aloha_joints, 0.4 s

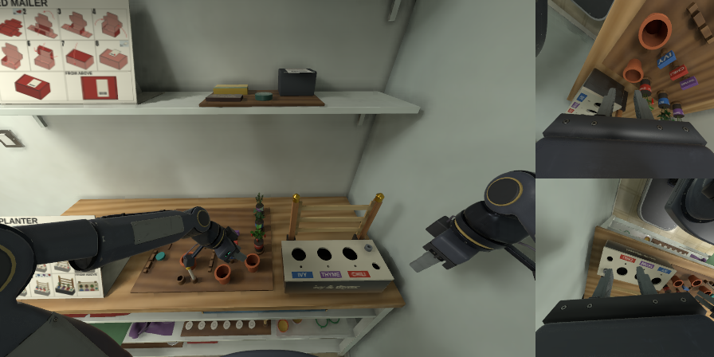R joints 13 -21 -3 105 -14 84 -43, 274 -358 332, 15 7 -99, -43 90 0, 41. L joints -18 14 -9 120 12 36 -55, 398 89 169, 16 -44 -88, 83 55 -12, 33. Torso joints 550. Base. Camera 59 -1 720, 81 -1 -59, -1 -100 0
[-0.323, 0.240, -0.156, 2.095, 0.201, 0.635, -0.960, 0.30, 0.224, -0.372, -0.046, 1.825, -0.240, 1.465, -0.742, 0.38, 0.550, 0.000, 0.000, 0.000]

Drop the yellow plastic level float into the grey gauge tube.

[-0.068, 0.064, -0.268, 2.180, 0.240, 0.664, -1.282, 0.30, 0.225, -0.372, -0.046, 1.825, -0.241, 1.464, -0.741, 0.38, 0.550, 0.000, 0.000, 0.000]
